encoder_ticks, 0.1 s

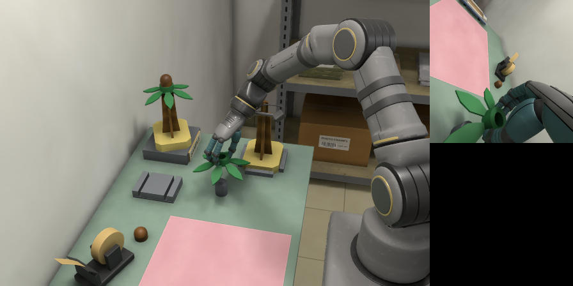R joints 63 44 19 89 36 62 -128, 438 -241 872, 16 5 -99, 55 82 14, 32, tips 13 16 105, 18 60 105, 3 60 105. Torso joints 530. Base. Camera 205 640 1586, 22 -78 -59, -97 -25 -3
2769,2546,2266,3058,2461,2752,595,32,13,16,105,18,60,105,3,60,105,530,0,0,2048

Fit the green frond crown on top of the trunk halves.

2827,2390,2260,3161,2541,2715,683,17,13,21,104,18,58,105,4,58,105,530,0,0,2048
